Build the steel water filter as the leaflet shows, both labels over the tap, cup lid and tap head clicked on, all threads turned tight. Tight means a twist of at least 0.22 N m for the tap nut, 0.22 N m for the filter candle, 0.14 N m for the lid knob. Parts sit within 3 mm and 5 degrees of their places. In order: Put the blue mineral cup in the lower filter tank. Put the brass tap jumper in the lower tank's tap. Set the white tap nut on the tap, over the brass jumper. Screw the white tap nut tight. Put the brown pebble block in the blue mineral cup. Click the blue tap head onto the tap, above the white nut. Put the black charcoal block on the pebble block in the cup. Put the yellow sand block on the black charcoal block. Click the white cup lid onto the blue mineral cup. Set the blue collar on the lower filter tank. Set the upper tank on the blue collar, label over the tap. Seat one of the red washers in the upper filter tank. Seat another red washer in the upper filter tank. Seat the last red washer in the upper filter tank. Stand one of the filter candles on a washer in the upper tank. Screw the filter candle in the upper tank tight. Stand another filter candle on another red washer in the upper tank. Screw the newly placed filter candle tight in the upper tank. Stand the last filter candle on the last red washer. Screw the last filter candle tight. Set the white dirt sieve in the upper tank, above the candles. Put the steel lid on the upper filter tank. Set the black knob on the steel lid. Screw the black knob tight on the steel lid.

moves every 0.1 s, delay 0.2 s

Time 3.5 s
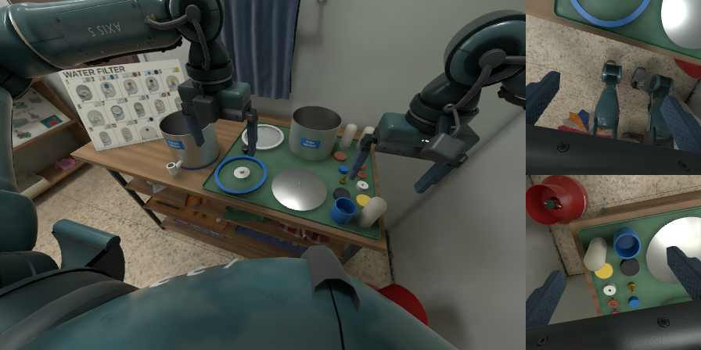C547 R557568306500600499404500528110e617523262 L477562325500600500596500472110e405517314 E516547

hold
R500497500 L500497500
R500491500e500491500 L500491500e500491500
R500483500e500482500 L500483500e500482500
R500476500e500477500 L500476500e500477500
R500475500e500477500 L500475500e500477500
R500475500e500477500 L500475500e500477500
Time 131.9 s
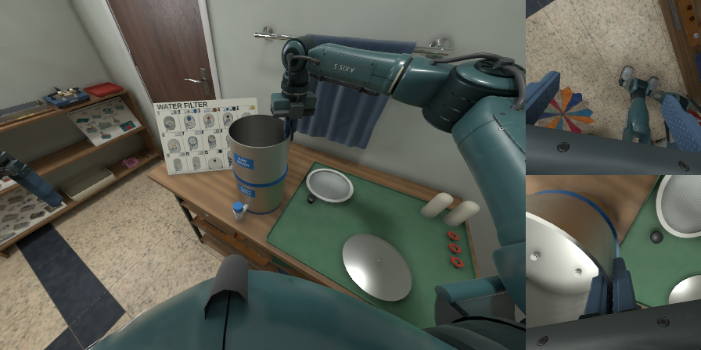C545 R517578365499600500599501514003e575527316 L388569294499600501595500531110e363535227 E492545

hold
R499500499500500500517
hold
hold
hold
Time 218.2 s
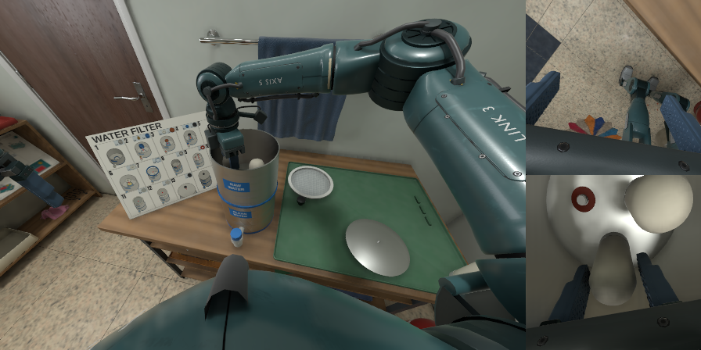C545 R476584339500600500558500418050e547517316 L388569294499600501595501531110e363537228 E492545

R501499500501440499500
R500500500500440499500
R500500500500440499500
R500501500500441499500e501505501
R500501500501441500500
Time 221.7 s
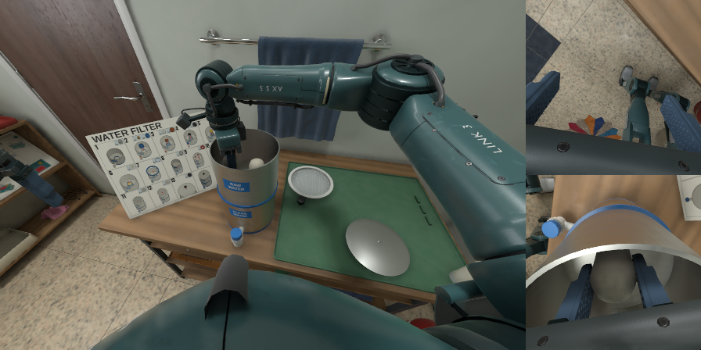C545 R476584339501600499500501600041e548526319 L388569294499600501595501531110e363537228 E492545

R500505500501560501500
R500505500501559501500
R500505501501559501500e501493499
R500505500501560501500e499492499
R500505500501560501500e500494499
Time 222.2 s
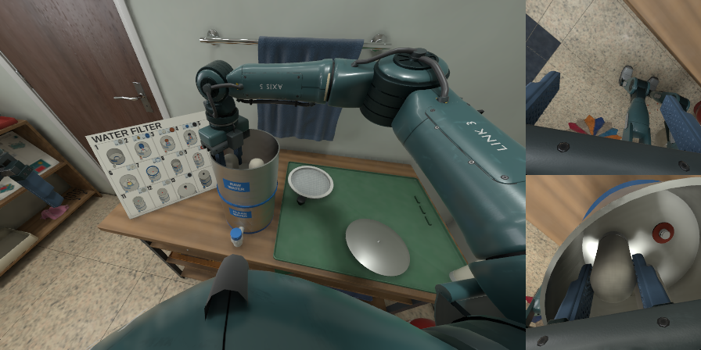C545 R476584339500600499583500556041e548524318 L388569294499600501595501531110e363537228 E492545

R500505500500560501500e499495499
R500505500500560501500
R499505500500560501500
R499505500500560501500
R499504500500557501500
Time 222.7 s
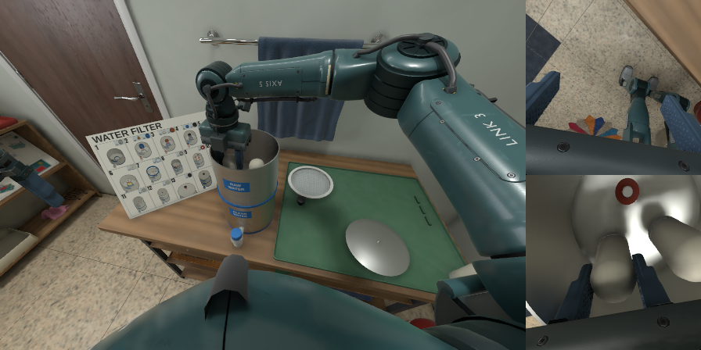C545 R476584339501600500588499453041e547520317 L388569294499600501595501531110e363537228 E492545

R499504500501537501500
R499504500501514501500
hold
hold
R500500500500500500500
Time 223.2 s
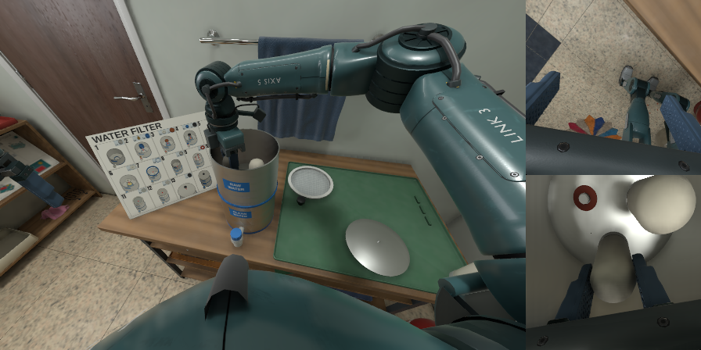C545 R476584339501600500551499414041e547518316 L388569294499600501595501531110e363536228 E492545

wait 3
R500500500500500500510
R500500500500500500509
hold
hold
R500500500500499500500
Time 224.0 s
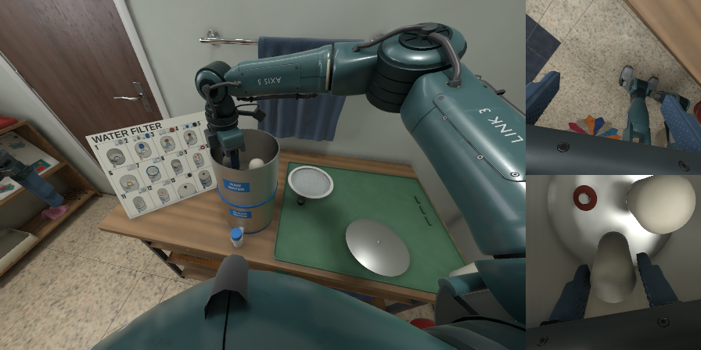C545 R476584339501600500551499414050e547518316 L388569294499600501595501531110e363537228 E492545

R500500500501481501500
R500500500501457501500
R500500500500444500500
R500500500500441499500
R499500501501440499500
R500500500501441499500
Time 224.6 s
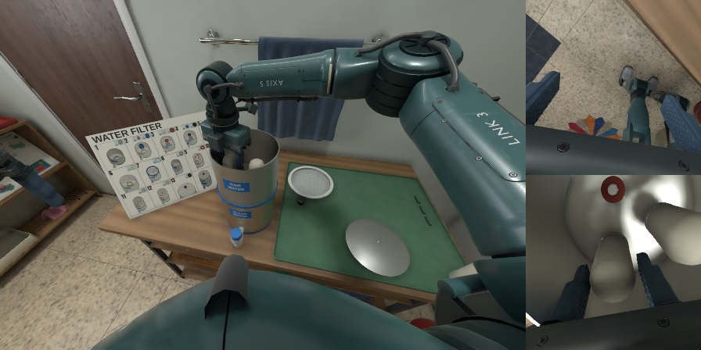C545 R476584339500600500598500481050e548521317 L388569294499600501595501531110e363537228 E492545

R500500500500441500500
R500501500500441500500
R500501500500441499500
R500500500500440499500
R500500500500440499500
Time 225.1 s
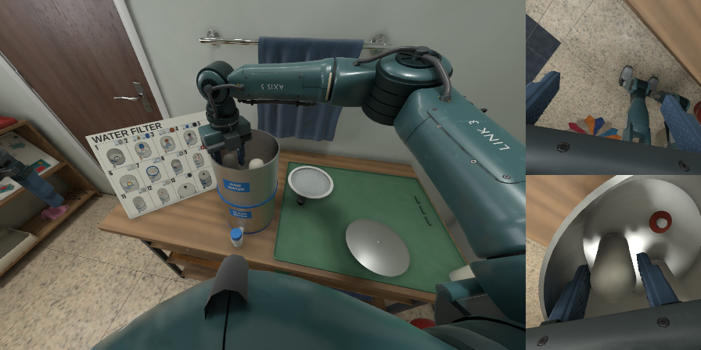C545 R476584339500600500571500570050e549525318 L388569294499600501595501531110e363537228 E492545

R501501500501441500500
R500500500500441500500
R500500500500441499500
R500500500500440499500
R500500500500441500500
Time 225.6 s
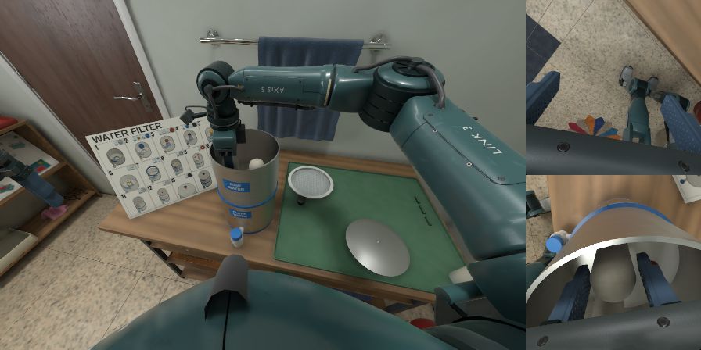C545 R476584339500600500469500595050e549528319 L388569294499600501595501531110e363537228 E492545

R500500500500441500500
R500500500501442499500e500500500
R500500500501441499500
R500500500500441499500
R500501500500440499500
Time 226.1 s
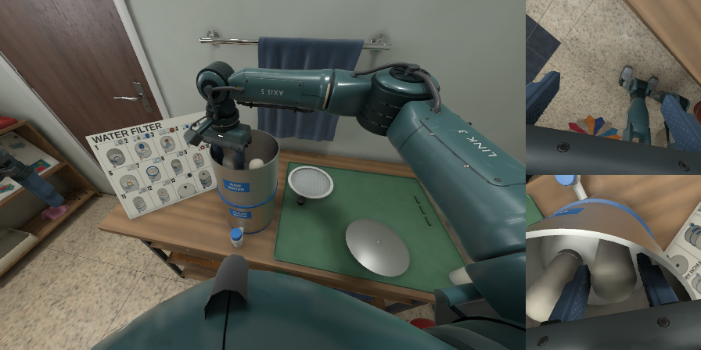C545 R476584339500600501402500517050e549529319 L388569294499600501595501531110e363537228 E492545

R500501500500443500460
R500500500500460500460
R500499500500484500460
R500499500500497500490
R500500500500501500490
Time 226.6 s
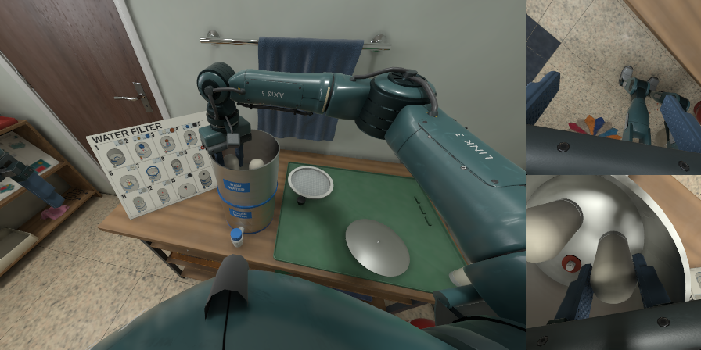C545 R476585339500600500419500441041e549531319 L388569294499600501595501531110e363537227 E492545

R500501500500520500490
R500502500500543500500
R500503500500556500500
R499504500500559501500
R499504500500559501500e501495499
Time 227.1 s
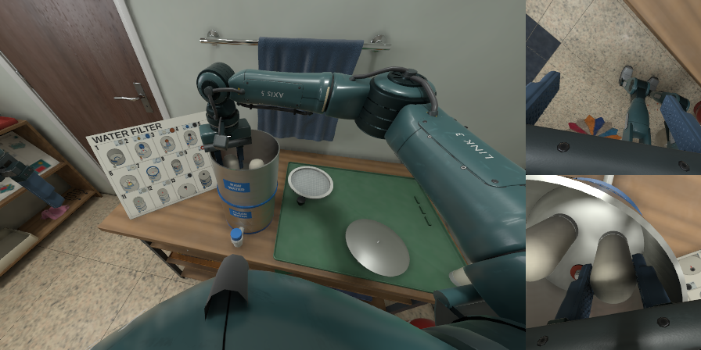C545 R476585339500600500401500489041e549531319 L388569294499600501595501531110e363537228 E492545

R499504500500560501500
R499504500500560501500
R499504500500559502500
R498504500500559502500
R498504500500560502500
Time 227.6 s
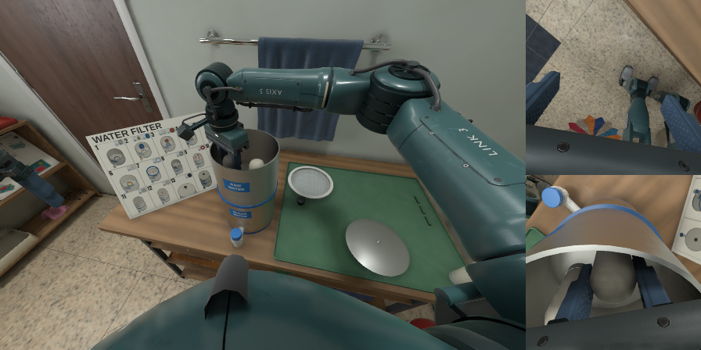C545 R476585339501600500444501583041e548528319 L388569294499600501595501531110e363537228 E492545

R498504500501560502500
R498504500501560502500
R498504500501559502500
R498504500501559502500e501494499
R498504500501560501500
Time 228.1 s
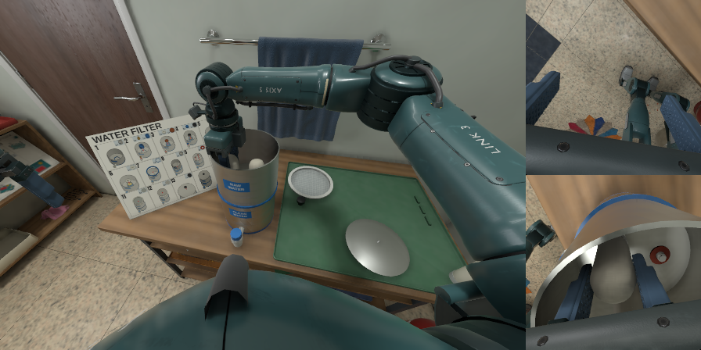C545 R476585339501600499557500582041e548526319 L388569294499600501595501531110e363537228 E492545

R498504500501560501500
R498504500501559501500
R497504500501559501500
R497504500501559501500
R497504500501559501500
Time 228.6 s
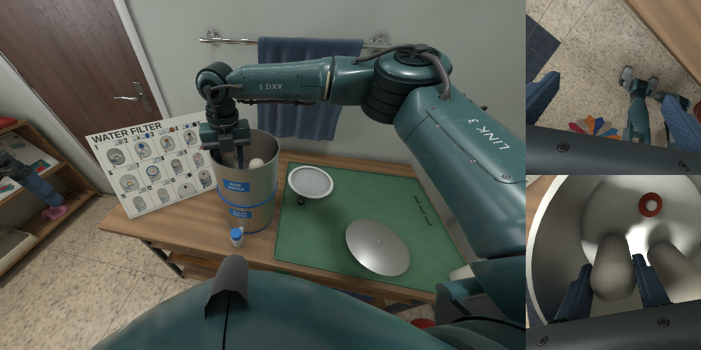C545 R476585339501600500599499487041e548523318 L388569294499600501595501531110e363536228 E492545

R498504500501560501500
R498504500501558501500
R498504500501540501500
R498504500501517501500
R498504500501503501500
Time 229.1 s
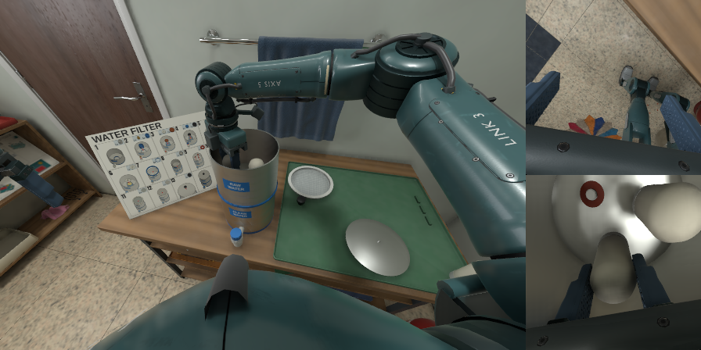C545 R476585339501600499551499414041e547520317 L388569294499600501595501531110e363536228 E492545

hold
R500500500500500500500
hold
hold
hold
R499500500500500500510
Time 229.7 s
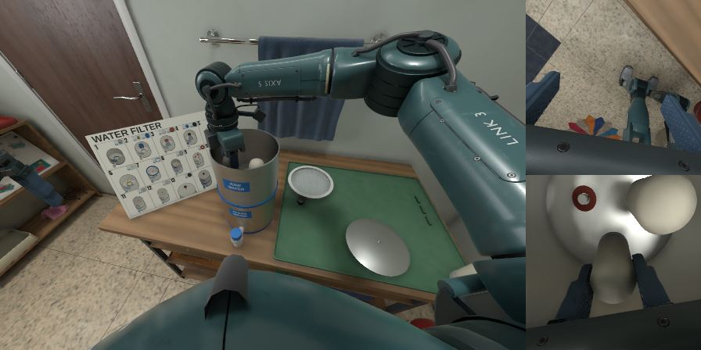C545 R476585339501600499550499414041e547520317 L388569294499600501595501531110e363536228 E492545

R499500500500500500509
hold
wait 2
R500500500501484501500
R499499500501461501500
R499499500501446500500
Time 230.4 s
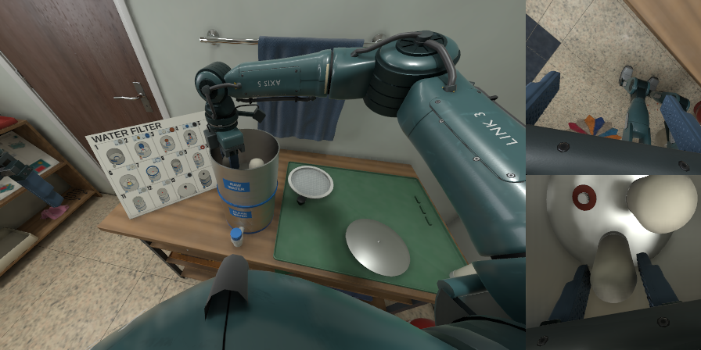C545 R476585339501600500552499415050e547520317 L388569294499600501595501531110e363536228 E492545

R499500500500441499500
R500500500500441499500
R500500500500441500500
R501500500500440500500
R500501500501440499500
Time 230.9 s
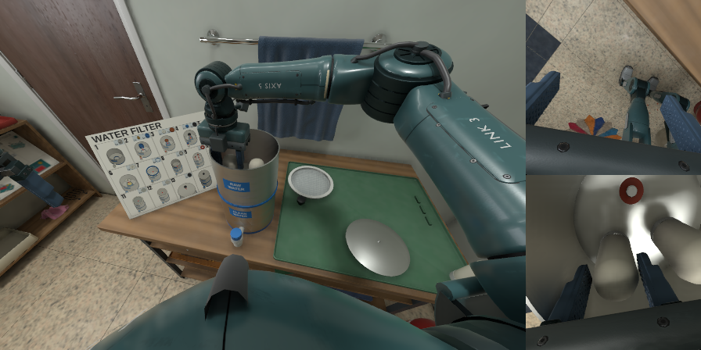C545 R476584339500600500600500508050e548524318 L388569294499600501595501531110e363536228 E492545

R500500500501440499500
R500500500500441499500
R500500500500441500500
R500500500500441500500
R500501500500440499500
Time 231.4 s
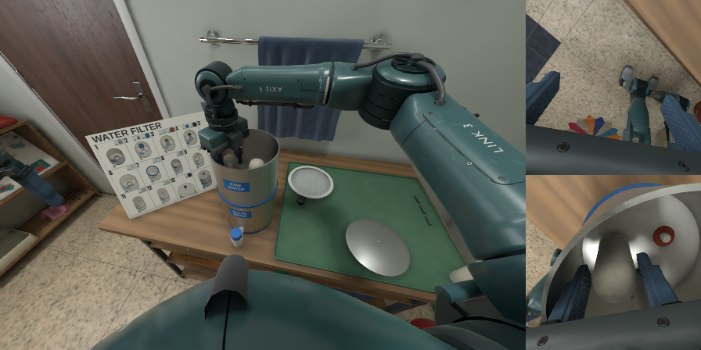C545 R476584339500600500539500592050e548527319 L388569294499600501595501531110e363536228 E492545

R500501500500441499500
R500500500500440500500
R500500500500440500500
R500500500501441500500
R500500500501441499500
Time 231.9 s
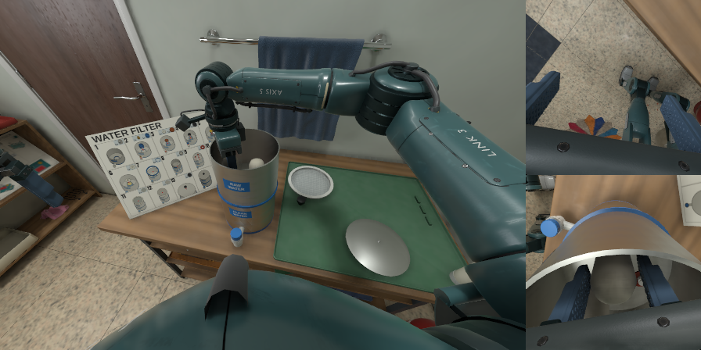C545 R476584339500600500444500583050e549530319 L388569294499600501595501531110e363536228 E492545

R500500500500442499500
R500500500500440499500
R500500500500440500500
R500500500500441499460
R500501500500457499460
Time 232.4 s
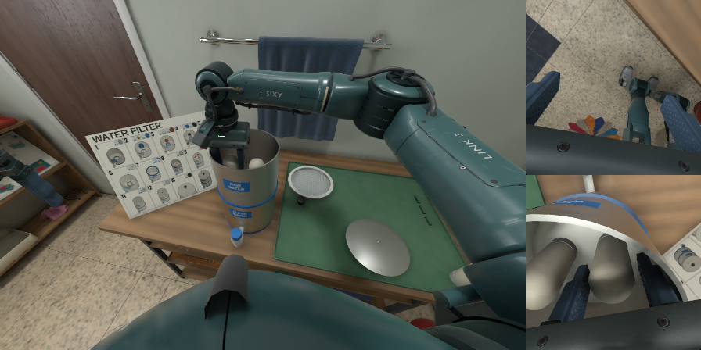C545 R476584339500600500401500488050e549531319 L388569294499600501595501531110e363536228 E492545

R500501500500479500460
R500500500500495500490
R500501500500500500490
R499501500500515500490e501496499
R499503500500538501500
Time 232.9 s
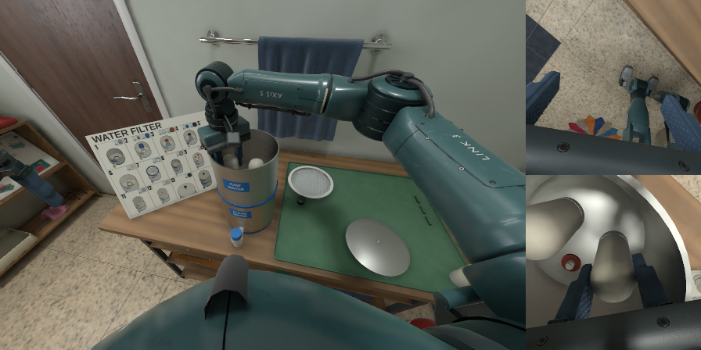C545 R476584339500600500419500441041e548532319 L388569294499600501595501531110e363536228 E492545

R499504500500553501500
R499505500500559501500
R499505500500559501500
R499505500500559501500
R499505500500559502500
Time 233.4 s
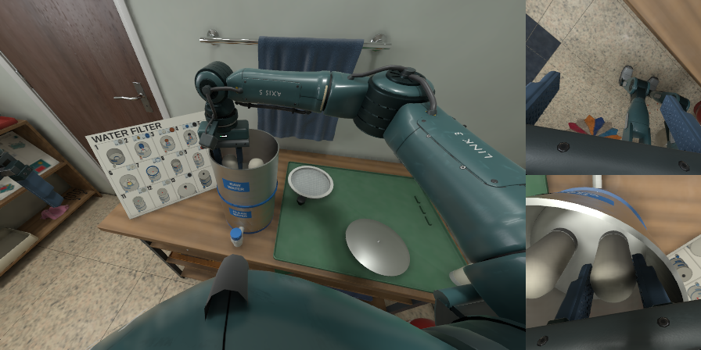C545 R476584339501600500404501526041e548530319 L388569294499600501595501531110e363537228 E492545

R498505500501560502500
R498505500501559502500
R498505500501559502500
R498505500501559502500e501496500
R498505500501558502500e503494499
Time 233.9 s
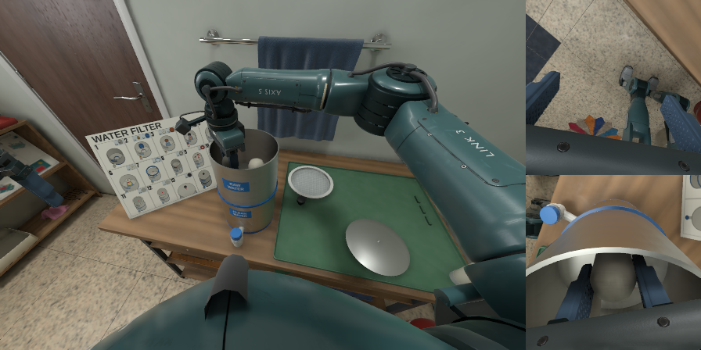C545 R476584339501600499467501594041e548529319 L388569294499600501595501531110e363537228 E492545

R498505500501559502500
R498505500501560501500
R498505500501558501500
R498505500501558501500
R498505500501559501500
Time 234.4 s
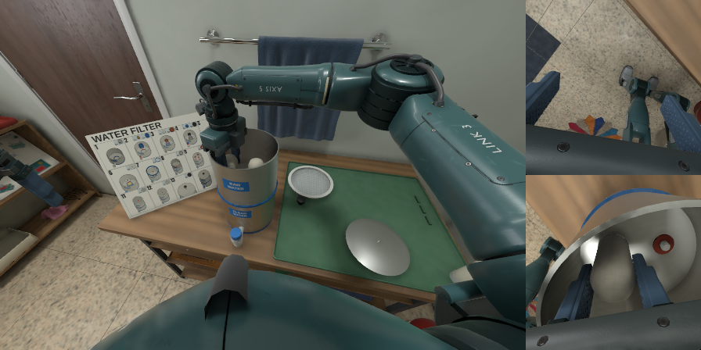C545 R476584339500600499567500574041e548526319 L388569294499600501595501531110e363536228 E492545

R498505500501560501500
R498505500500559501500
R498505500500559501500
R498505500500559501500
R498505500500559501500
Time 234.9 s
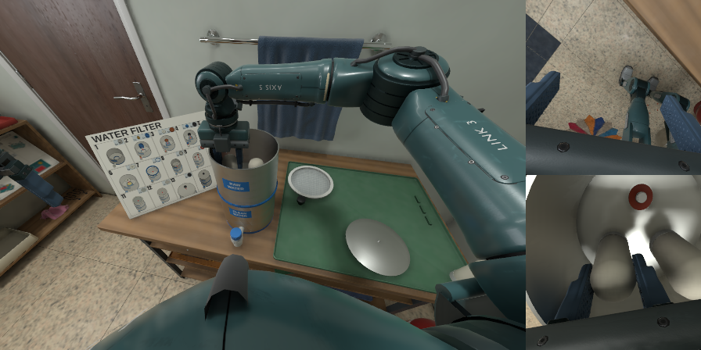C545 R476584339501600500597499477041e548523318 L388569294499600501595501531110e363536228 E492545

R498505500500544501500
R498505500500521501500
hold
hold
R498505500501501501500
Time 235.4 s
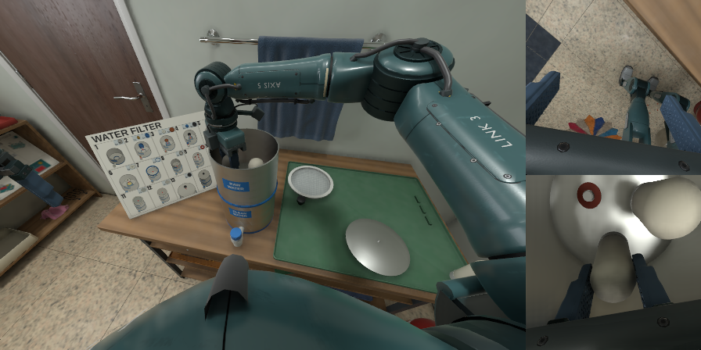C545 R476585339501600500557499418041e547522318 L388569294499600501595501531110e363536228 E492545

R498505500501504501500
R498505500501508501500
R498505500501510501500
R498505500501509501500
R498505500501506501500
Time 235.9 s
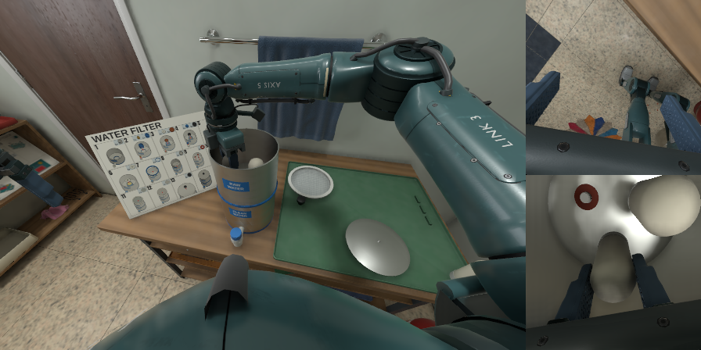C545 R476585339501600500551499414041e547521318 L388569294499600501595501531110e363536228 E492545

hold
hold
R500500500500500500500
hold
hold
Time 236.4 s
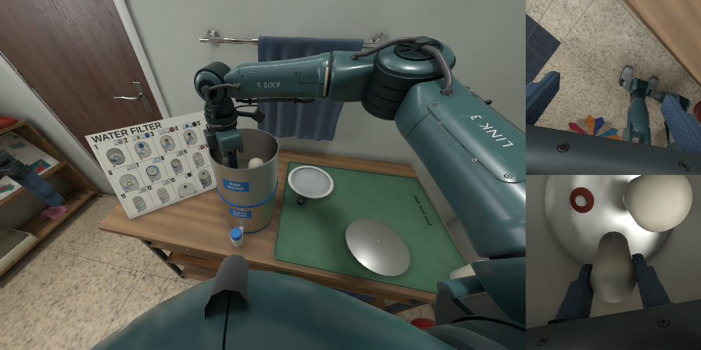C545 R476584339501600500546499411041e547521317 L388569294499600501595501531110e363536228 E492545

hold
R499500500500500500510
R499500500500500500509
hold
hold
hold
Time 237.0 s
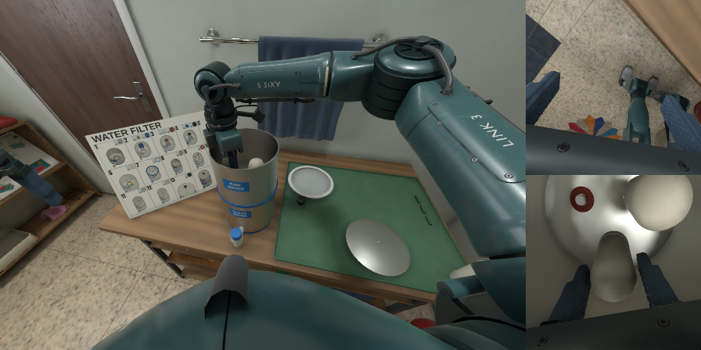C545 R476584339501600500546499411050e547521317 L388569294499600501595501531110e363536228 E492545

R500492500500501501500
R499481500
R501471499501501501500
R504468499
R518469497500502500500
R534472496499503500510
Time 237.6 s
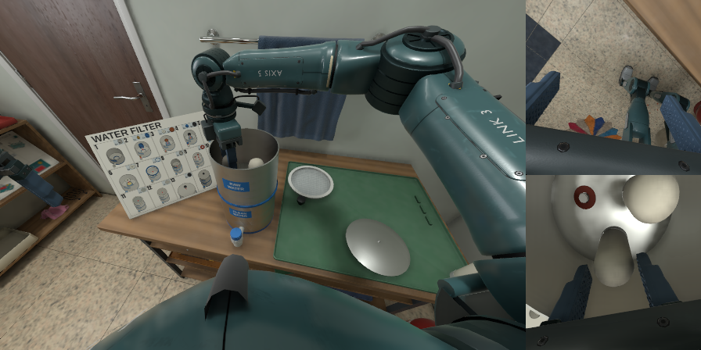C545 R476576339500600501545501411050e549516316 L388569294499600501595501531110e363536228 E492545

R549477493500504500500
R557483491500504500500
R560491489500504500500
R561498488499504500500
R561506487499502499500
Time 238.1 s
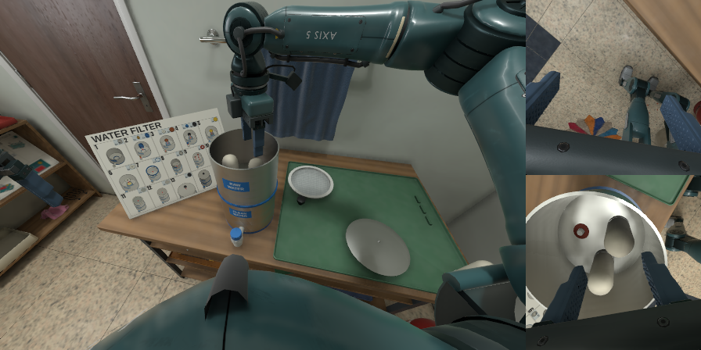C545 R498563336499600501539501408060e574511312 L388569294499600501595501531110e363536228 E492545

R561512487
R559517487
R559521487
R560522487499499499500e548519465
R558521487500498499500
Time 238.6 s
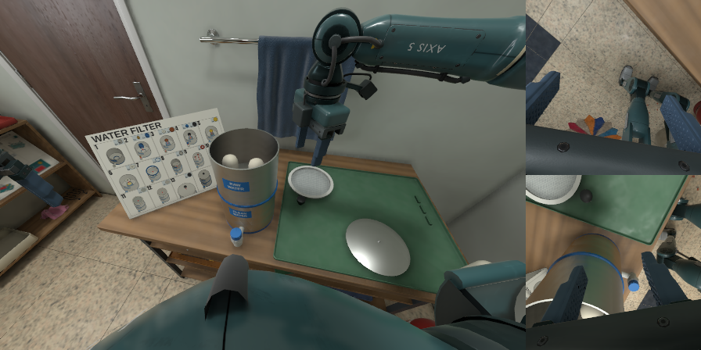C545 R533569328500600501537501407060e603518299 L388569294499600501595500531110e363536228 E492545

R558521487
R558522487499498499500
R559522486
R558522485500499500500
R557522483500498499500
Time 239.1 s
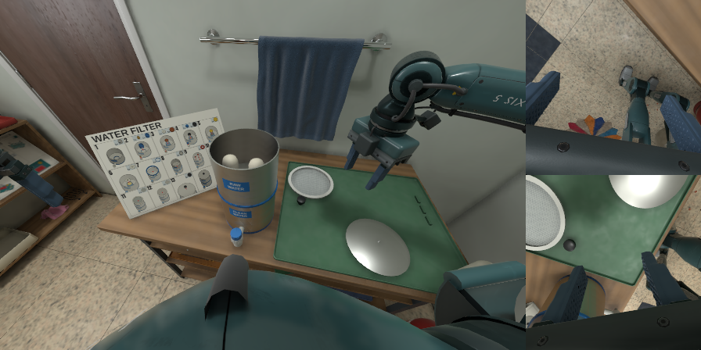C545 R564581321500600500540500408060e624531275 L388569294499600501595501531110e363536228 E492545

R557522481
R555522477500499499500
R553521474500499500500e505524443
R552521471500498500500e500525443
R550521470500498499500e495522448
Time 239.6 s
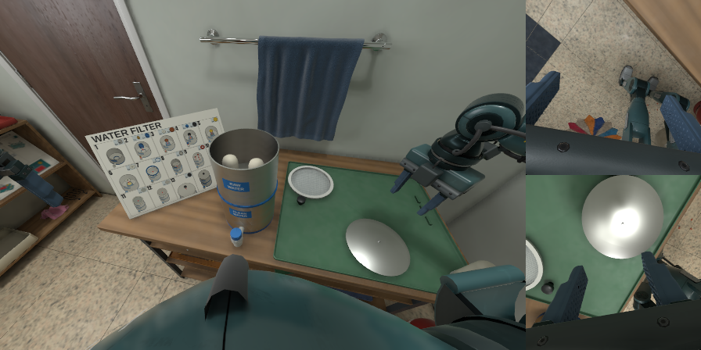C545 R594592310499600500542501409060e632544245 L388569294499600501595501531110e363536228 E492545

R550522468499498499500
R551522467
R550522468500499499500e488509458
R548523469500498499500e487509464
R538520475
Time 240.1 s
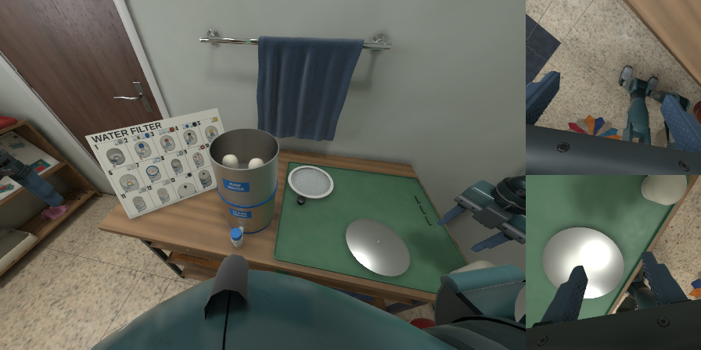C545 R618603296499600500545500410060e627553219 L388569294499600501595501531110e363537228 E492545

R528517482
R515511490
R505504497
hold
R500500500
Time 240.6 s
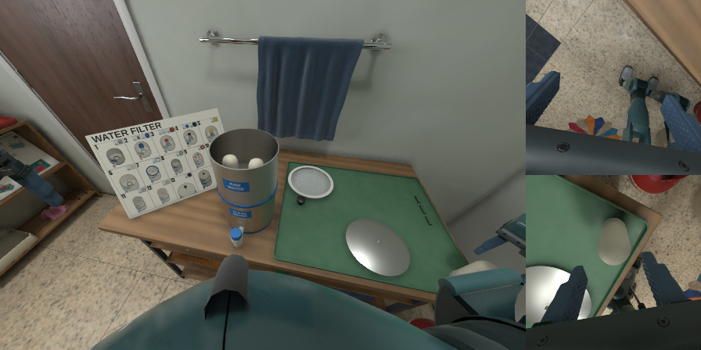C545 R633611286500600500546500411060e624554211 L388569294499600501595501531110e363536228 E492545

hold
R502501501
R505504503
R504511503
R502519501e500504502
R500523500e500504502
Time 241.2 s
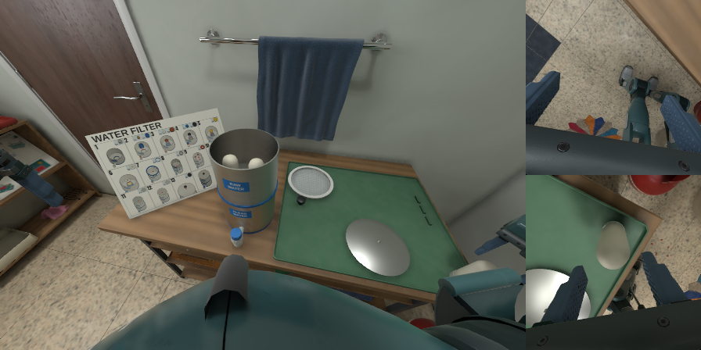C545 R635613287500600500546500411060e624554212 L388569294499600501595501531110e363536228 E492545

R500523500e500504502
R500519500
R500513500500499500460
R500508500500499500460
R500504500500500500460
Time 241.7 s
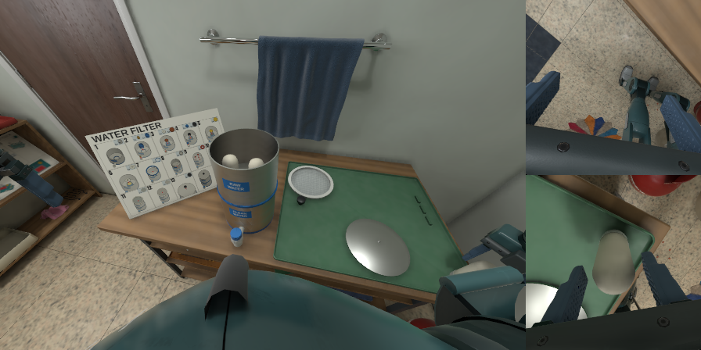C545 R635623287500600500546500411060e624555213 L388569294499600501595501531110e363536228 E492545

R500501500500500499460
R500500500500500500490
R500500500500500500490
R500500500500500500490
hold
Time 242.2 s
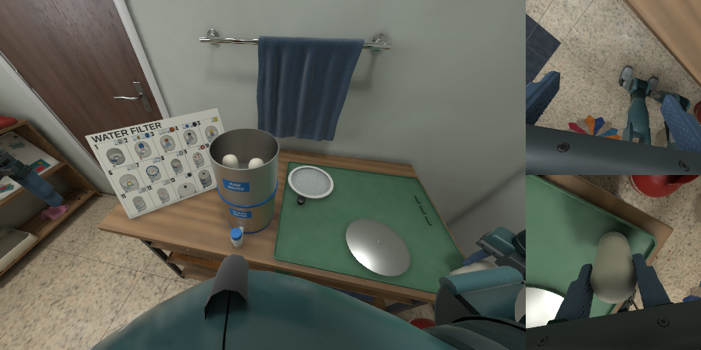C545 R635625287500600500547500412041e625555214 L388569294499600501595501531110e363536228 E492545

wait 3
R499489501500499500500
R496478503500496500500
R483469510500484500500e502497503
R470465518500471500500e505497511
R462466524500463500500e509493520
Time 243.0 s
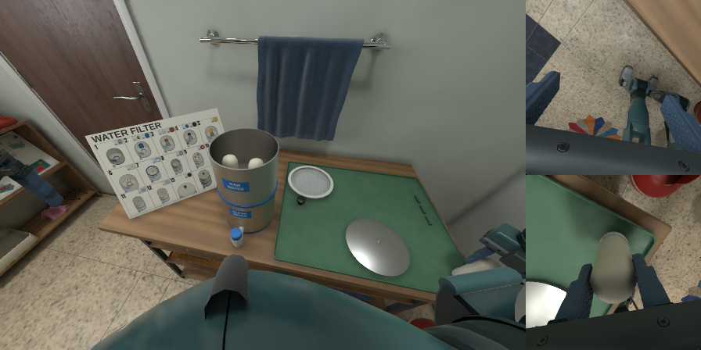C545 R633619288500600500551500414041e625554214 L388569294499600501595501531110e363536228 E492545

R459471525500461500500e510492528
R458473525500460500500
R458473526500459500500
R458475526500459500500
R457474526500458501500
